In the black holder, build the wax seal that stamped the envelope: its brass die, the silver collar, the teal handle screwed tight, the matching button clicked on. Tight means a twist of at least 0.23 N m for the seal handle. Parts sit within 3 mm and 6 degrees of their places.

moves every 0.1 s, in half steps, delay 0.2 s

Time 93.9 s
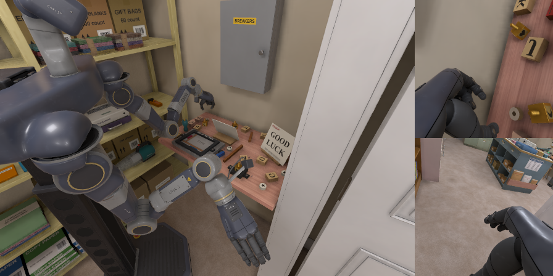C535 R525638321534594498533486407096t515488623i521606624m504606625r487607622l472604602e439645342 L492651537492593535402500479027t516483624i515424626m506456574r490460566l478461560e439635456

L500520498
L499502496
hold
hold
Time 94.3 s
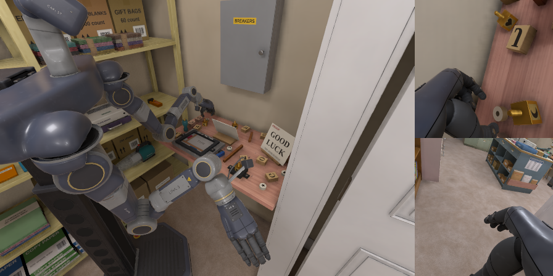C535 R525638321534594498533486407096t515488623i521606624m504606625r487607622l472604602e439644342 L492658538492593535402500479027t516483624i515424626m506456574r490460566l478461560e437636454

hold
hold
L499498496
hold
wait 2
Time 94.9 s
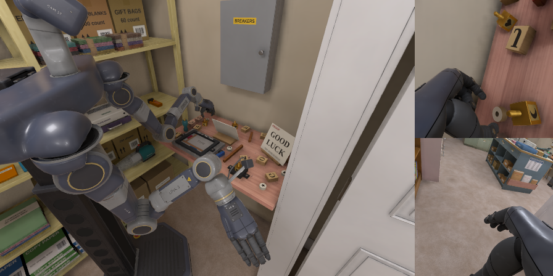C535 R525638321534594498533486407096t515488623i521606624m504606625r487607622l472604602e439644342 L492658537492593535402500479027t516483624i515424626m506456574r490460566l478461560e437636454

L498508502500492500500
L498520509500486500500
L498528511500490500500
L496528511500494498500
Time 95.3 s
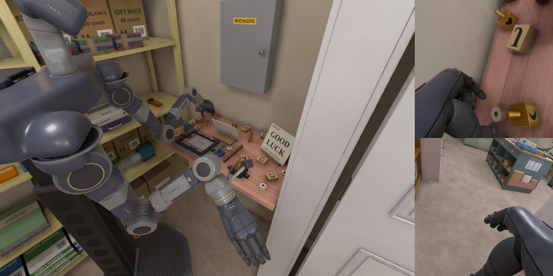C535 R525638321534594498533486407096t515488623i521606624m504606625r487607622l472604602e439644342 L492660538490593534404500474027t516483624i515424626m506456574r490460566l478461560e437637453

L494528509
L495524507500498500500
L496514503
hold
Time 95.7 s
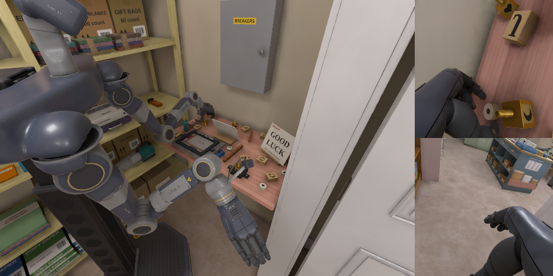C535 R525638321534594498533486407096t515488623i521606624m504606625r487607622l472604602e439644342 L492666541490594534404500471027t516483624i515424626m506456574r490460566l478461560e436637453

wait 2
Lt499495501i500506500
L500498500
Lt500495500i500506500
Lt500494500i500506500
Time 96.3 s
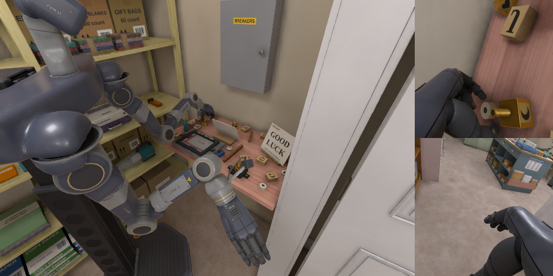C535 R525638321534594498533486407096t515488623i521606624m504606625r487607622l472604602e439644342 L492667541490594534404500471024t515480625i515427626m506456574r490460566l478461560e436637453

Lt500494500i500506500
Lt500495500i500506500
Lt500495500i500507500
Lt500496499i500505499
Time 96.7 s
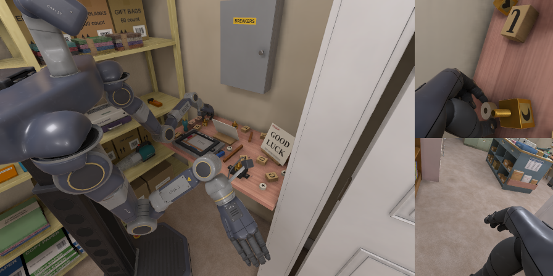C535 R525638321534594498533486407096t515488623i521606624m504606625r487607622l472604602e439644342 L492667541489594534404500471013t515474625i515434626m506456574r490460566l478461560e436637454

Lt501490497i502510497m500500498r500499498l501499498
Lt501483495i503516494m500500497r500500497l501500497
Lt501482494i503517494m500500497r500500497l501500497
Lt501481494i502518494m500500497r500500497l501500497
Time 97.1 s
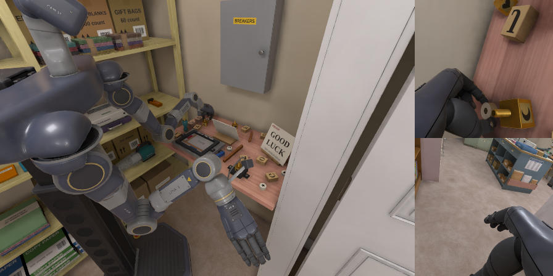C535 R525638321534594498533486407096t515488623i521606624m504606625r487607622l472604602e439645342 L492667541490594534404500471011t515472624i516437626m506456572r490460564l479461558e436637454

Lm500500497r500500497
Lt501482495m500500497r500500497l500500498
Li503518494m500500497r500500497l500500498
L498482498
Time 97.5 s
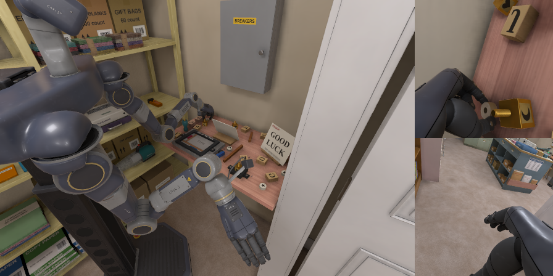C535 R525638321534594498533486407096t515488623i521606624m504606625r487607622l472604602e439644342 L492667541490594534404500471010t515471624i515437626m507456569r490460561l479461555e436637454

L498456498m500500497r500499497l500499498
L500428498
L500406498m500500497l500499498e530478516
L498392498
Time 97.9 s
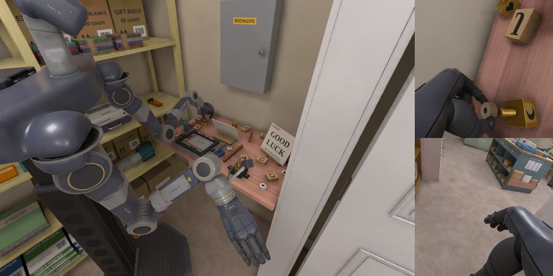C535 R525638321534594498533486407096t515488623i521606624m504606625r487607622l472604602e439644342 L492659541490594534404500471010t515472624i515437626m507456565r491459557l479460553e438635455

L500390498m500499498r499499499l500499499
L503398483500506500500
L510414457500516500500
L516442429500526500500r500498499
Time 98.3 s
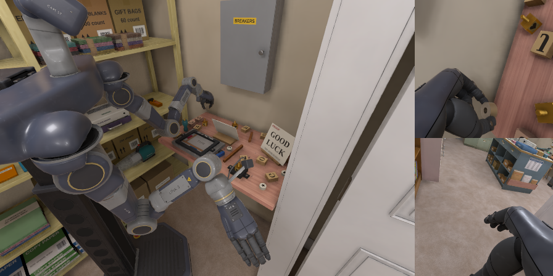C535 R525638321534594498533486407096t515488623i521606624m504606625r487607622l472604602e439644342 L492639541490594534404500471010t515471624i515437626m507455563r490459556l478459551e445629460

L522474410500532500500
L525494401500536500500
L527500401500538500500
L527500401500538500500
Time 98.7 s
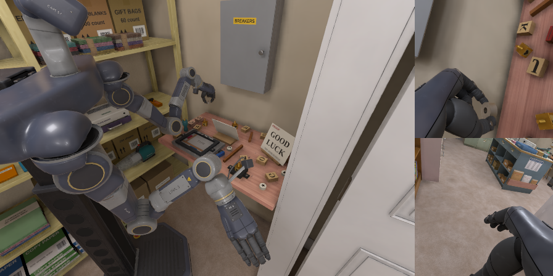C535 R525638321534594498533486407096t515488623i521606624m504606625r487607622l472604602e439645342 L496629525497593536400500491011t515471624i515437626m507455563r490457556l478459551e445631456

L527500401498538500500
L527500401498538500500
L527500401500538500500e500510469
L527500401500538500500
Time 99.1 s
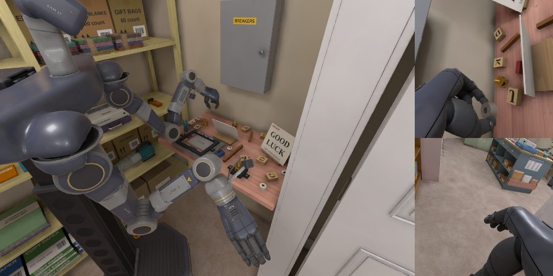C535 R525638321534594498533486407096t515488623i521606624m504606625r487607622l472604602e439644342 L504629501509593535403500523011t515471624i515437626m507455563r490457556l478459551e443634450

L527498401498536500500
L525498401498536500500
L525498403500538500500
L525498403500538500500
